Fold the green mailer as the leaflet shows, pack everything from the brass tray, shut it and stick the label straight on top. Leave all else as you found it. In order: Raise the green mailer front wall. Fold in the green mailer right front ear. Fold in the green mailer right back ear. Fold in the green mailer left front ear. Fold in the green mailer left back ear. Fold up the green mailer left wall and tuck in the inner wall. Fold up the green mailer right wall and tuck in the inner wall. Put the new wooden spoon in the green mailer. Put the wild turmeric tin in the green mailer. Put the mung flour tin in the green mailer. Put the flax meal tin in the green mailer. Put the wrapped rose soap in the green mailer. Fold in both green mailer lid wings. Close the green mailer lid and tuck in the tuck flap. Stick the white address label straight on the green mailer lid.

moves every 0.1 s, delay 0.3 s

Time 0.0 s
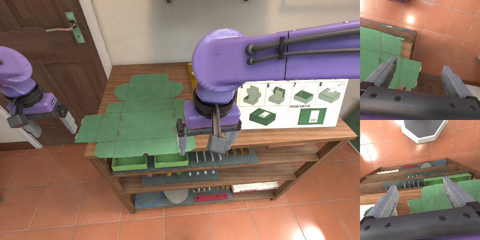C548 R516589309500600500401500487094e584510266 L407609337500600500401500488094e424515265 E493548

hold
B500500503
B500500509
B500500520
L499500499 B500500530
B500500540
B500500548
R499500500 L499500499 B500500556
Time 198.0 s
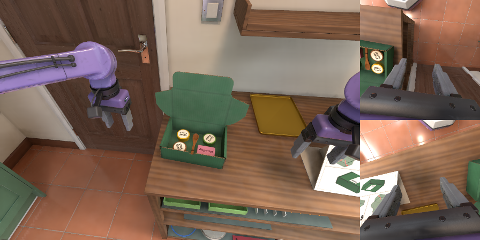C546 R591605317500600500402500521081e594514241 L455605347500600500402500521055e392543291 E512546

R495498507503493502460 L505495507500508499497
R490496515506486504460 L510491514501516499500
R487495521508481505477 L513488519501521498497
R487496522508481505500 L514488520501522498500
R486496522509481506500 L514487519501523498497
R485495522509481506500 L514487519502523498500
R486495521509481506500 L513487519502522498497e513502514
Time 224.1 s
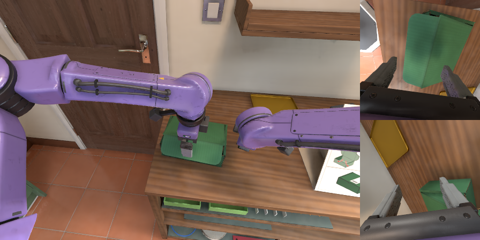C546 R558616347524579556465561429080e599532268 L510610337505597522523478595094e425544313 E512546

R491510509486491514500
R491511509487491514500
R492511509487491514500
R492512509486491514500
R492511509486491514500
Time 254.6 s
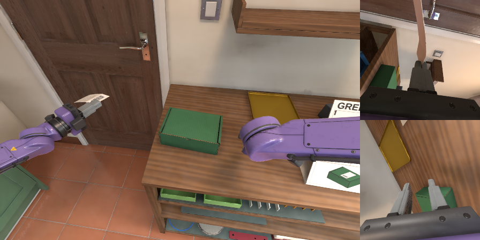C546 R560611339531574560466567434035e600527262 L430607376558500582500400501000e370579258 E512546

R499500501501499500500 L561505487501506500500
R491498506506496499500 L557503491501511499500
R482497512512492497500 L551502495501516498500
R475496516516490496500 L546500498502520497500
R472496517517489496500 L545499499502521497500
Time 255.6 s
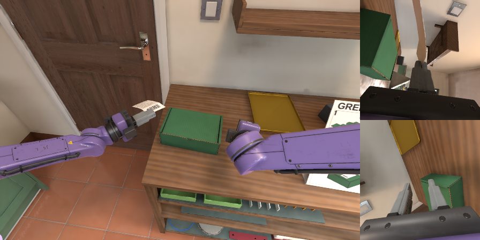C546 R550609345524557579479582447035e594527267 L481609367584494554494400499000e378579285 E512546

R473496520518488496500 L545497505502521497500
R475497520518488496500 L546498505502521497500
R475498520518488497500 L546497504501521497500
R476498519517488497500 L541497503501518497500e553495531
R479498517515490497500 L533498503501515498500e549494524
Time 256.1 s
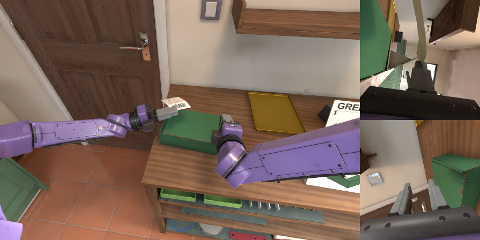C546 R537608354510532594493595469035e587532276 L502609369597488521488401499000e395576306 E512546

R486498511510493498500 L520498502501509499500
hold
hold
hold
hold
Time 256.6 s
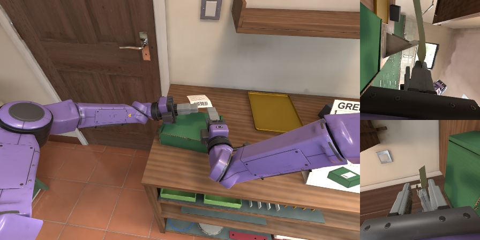C546 R527607362495508600500600492035e581540284 L519607370599484494484401501000e417574319 E512546

hold
hold
hold
R500500500
hold
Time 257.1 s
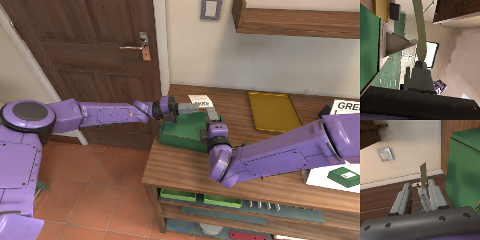C546 R527606362494507600501600493035e581540284 L519607370599484494484401501000e417574319 E512546

hold
R500501509
R498502517
R497502524
R497503524
R497502522
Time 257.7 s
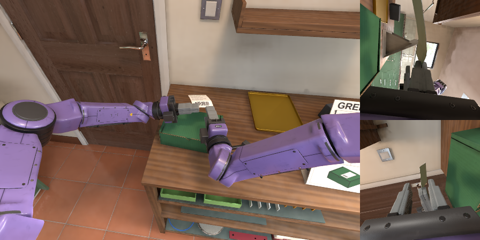C546 R527606364494507600501600493035e581540285 L519607371599484494485401501000e417574319 E512546

R498501519
R498501512
R499500505
hold
hold
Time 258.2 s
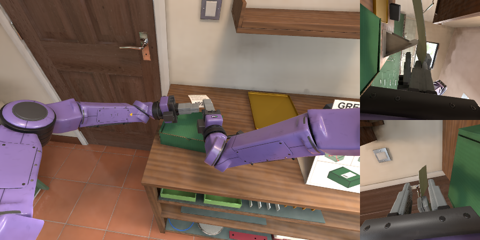C546 R526608375494507600501600493035e577543287 L519607370599484494485401501000e417574319 E512546

hold
hold
hold
R500500500500500500464
hold
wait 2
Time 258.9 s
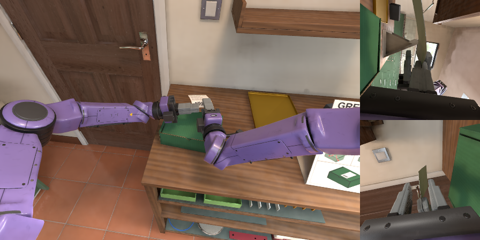C546 R525608375494507600501600493033e577543287 L519607370599484494484401501000e417574319 E512546

hold
hold
L500499500501500500520
hold
hold
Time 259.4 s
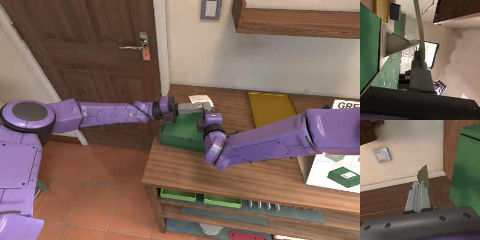C546 R525607375494506600501600494000e577543287 L519607370599485494485401502000e417574319 E512546

hold
L499501500
L498501500
L491502500e500494500
L482503501e498491499
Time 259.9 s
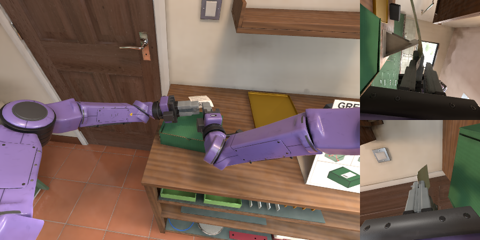C546 R525608375494507600501600493000e577543287 L519607371599485494485401501020e417574319 E512546

R501504497 L477502501498498502500e492483495
R503512493500501500500 L478502502495493507500e485479492
R502516488500506500500 L483500503492489511500e480472487
R497516484500512500500 L486501504491487513500
R491515481499517500500 L489501506491486513500
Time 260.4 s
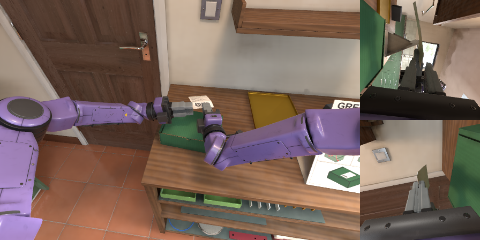C546 R526609375494507600501600493000e577544287 L513608371599486496486401502020e416571318 E512546

R486514481499519500500 L490501508493485513500
R486515482499519500500 L492501510494484514500
R487517484499517500500e477532512 L493502511495484514500
R491521488500513500500 L494502513495484514500
R495526492500507500500 L496502514495485514500
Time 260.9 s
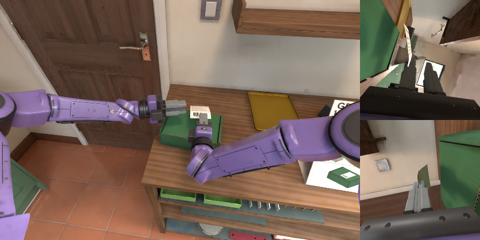C546 R523616367516508598499600492000e572551292 L507609374598507518504401514020e408559312 E512546

R498527496 L496502515494484514500
R499525499 L496502515495484514500
R500518500 L496502514495484514500e494501497
R500510500 L497503513495484514500e487519500
L496504514494484514500e486531503
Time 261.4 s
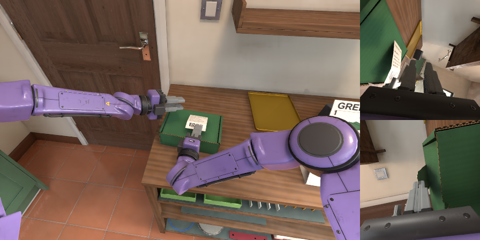C546 R520626363530509595498600492000e563564296 L504610380586530540521406526020e405551308 E512546

L494503515495484514500e493526505
L494504513495484514500
L496505512496484514500
L498506510494484513500
L499506508491485512500
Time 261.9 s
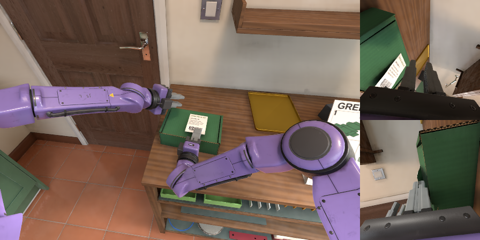C546 R519630363529509595498600492000e562567297 L503612386566551556532414540020e402558308 E512546

L499506506488486510500
L498506505486486509500
L499506504485487508500
L500506503484487508500
L500508503484487508500
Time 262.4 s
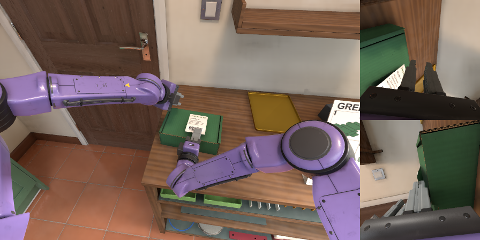C546 R519630363530509595498600492000e562567297 L501614391540569560535427559020e411553312 E512546

L500508502484487507500
L500509502485487507500
L501508501485487507500
L501506501488490506500
L501503500493494504500
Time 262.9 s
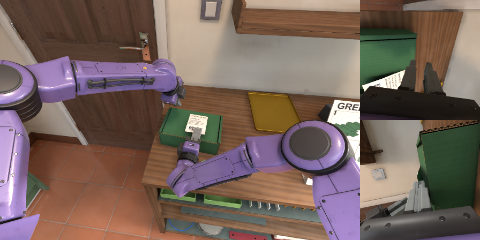C546 R519630363530509595498600492000e562567297 L501618392519586547528449581020e425549316 E512546

hold
hold
L500500500500500500500
L500500500
hold
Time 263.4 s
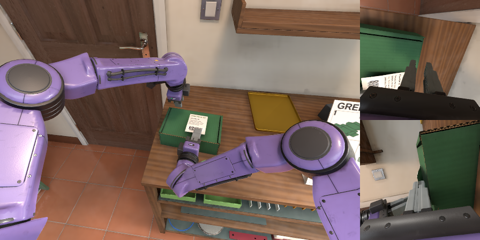C546 R519630363529509595498600492000e562567297 L501620392508593537521462590020e435550318 E512546

L506502498500500500480e502504502
L516505496
L529509493
L539512491500501500500
L542515490
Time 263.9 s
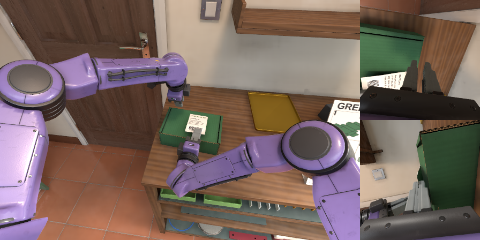C546 R519630363529509595498600492000e562567297 L502620392508593537521463590000e436551318 E512546

L538518491
L528519493
L518519496e514513502
L509516498
L504512499
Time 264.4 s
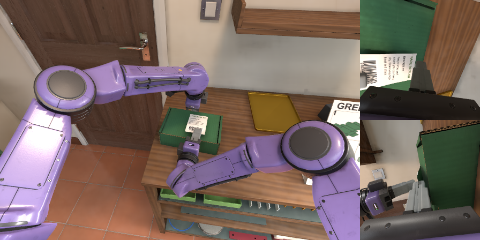C546 R519630363530509595498600492000e562567297 L519627388508593536522463590000e448554319 E512546

L501507500
L500505500
hold
hold
L499504500
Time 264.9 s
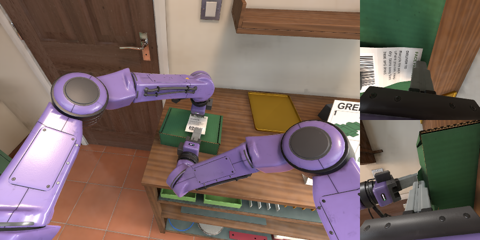C546 R519630363529509595498600491000e562567297 L523632387509593536522463590000e453558320 E512546

hold
hold
R500499498500500500514
R500498497500501500513
R500499498
R500499498
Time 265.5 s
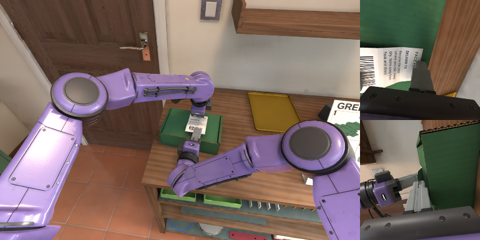C546 R519630363529509595498600491000e562567297 L523633387509593537522462590000e452558320 E512546

R498499493e503501500
R497500486e503502500
R494501475e503506501
R492501469500499500500
R488507476496496501500
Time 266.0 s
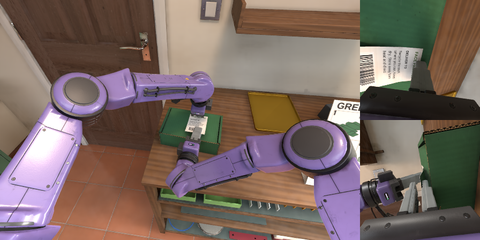C546 R519629362530509595498600492013e562566297 L523633388509592537522462590000e452558320 E512546

R487513490491494503500
R491520502489494503500
R496523506489497503500
R500518507493499502500
R501509506
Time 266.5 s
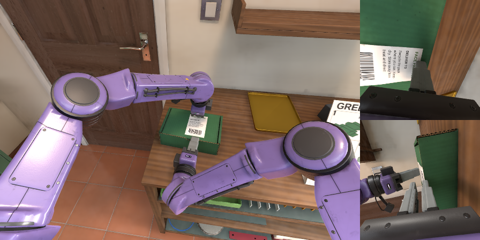C546 R515631352526514596497599487013e563567297 L523633388509592537522462590000e452558320 E512546

hold
hold
hold
L498504494498500501500
L497505489496500501500
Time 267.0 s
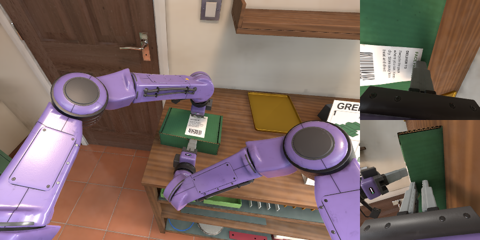C546 R514638354523524594494597477013e563567297 L523633388509592537522462590000e452558320 E512546

L496506483495500501500
L495506481494500501500
L495506479494500502500
L495506478494500502500
L495506477494500502500
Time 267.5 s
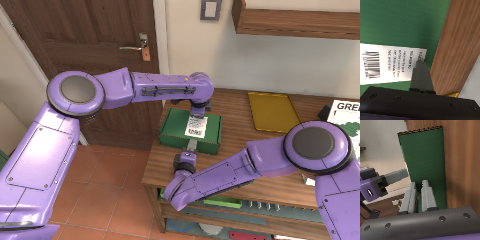C546 R514638354523524594494597477013e563567297 L522633384509594534522465591000e451557320 E512546

L494506476494500501500e491498500
L494506476493500501500
L494506476493500501500
L494506475493500502500
L494506475494500502500
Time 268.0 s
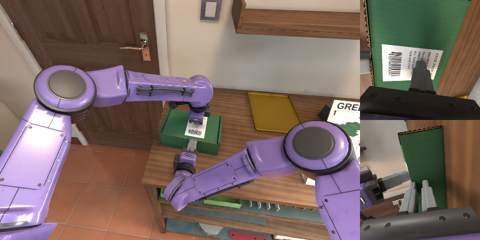C546 R514637354523524594494597477013e563567297 L519633375507596528522472593000e448553320 E512546

L494507474494500502500
L494506476494500501500
L495506482495500501500
hold
hold
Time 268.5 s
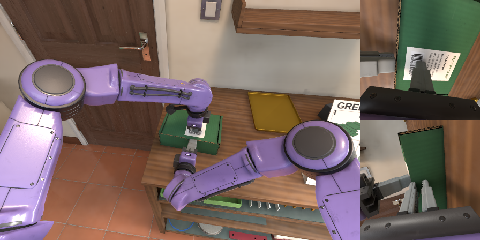C546 R514637354523523594494597477013e563567297 L517633365505598521523479595000e445550319 E512546

hold
L498505493
L497505491
L498501491
R500501501 L498496495e496500500
R499499496 L496486499
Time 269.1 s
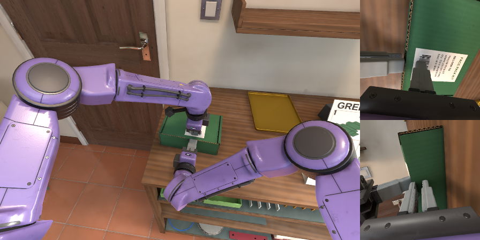C546 R514637354523524594494597477013e563567297 L516633362505598518523481596000e443549318 E512546

R497498490 L494479501
R497497490 L496482500
hold
R500500498
L500500501
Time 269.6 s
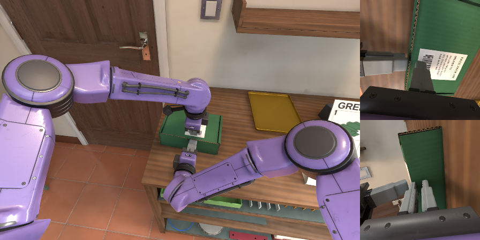C546 R514637352523524594494597477013e563567296 L515630360504598517523482596000e441547317 E512546

hold
hold
hold
hold
R500500499
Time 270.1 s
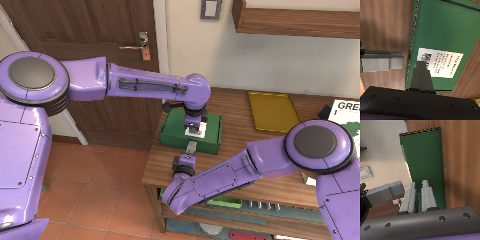C546 R514636351523524594494597477013e563567296 L514627360504598517523483596000e440546316 E512546

hold
hold
hold
R500490488500500500531e505495499 L486493502500500500536
R501480478e509489498 L472485504
R501476472e511487498 L460478505
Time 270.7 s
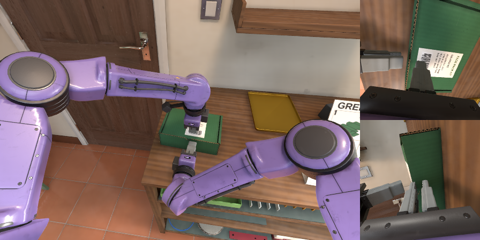C546 R514636350523524594494597477013e563567297 L514627360504598517523483596000e441546316 E512546

R501478476e508489498 L457477505
R501487485 L458478505
L462481505
L469484505e474499491
L476488504
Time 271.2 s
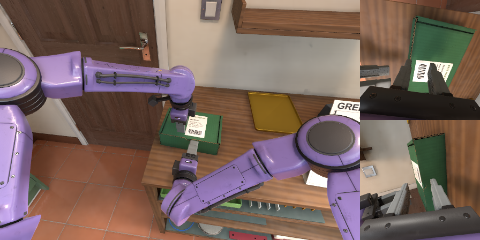C546 R514629342522524594494597477044e566563296 L502621362505598517523482596036e429543314 E512546

L486493502
hold
hold
hold
hold
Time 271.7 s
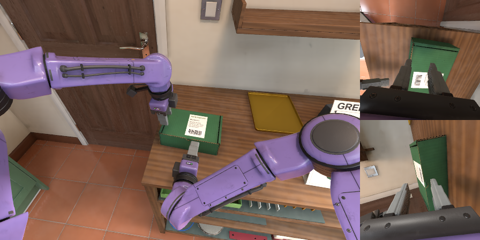C546 R514628341523524594494597477044e567562296 L489614364505598517523482596036e418542310 E512546

hold
hold
hold
hold
hold
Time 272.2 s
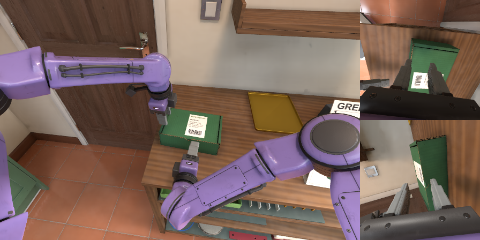C546 R514628341523524594494597477044e567562296 L489614364504598517523483596036e418542310 E512546

hold
hold
hold
hold
hold
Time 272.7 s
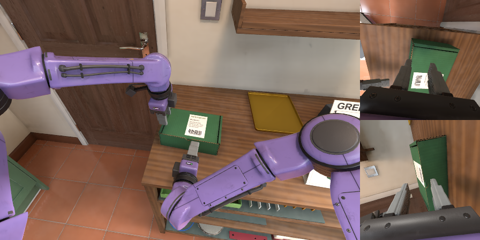C546 R514628341523524594494597477044e567562296 L489614364504598517523483596036e418542310 E512546

done
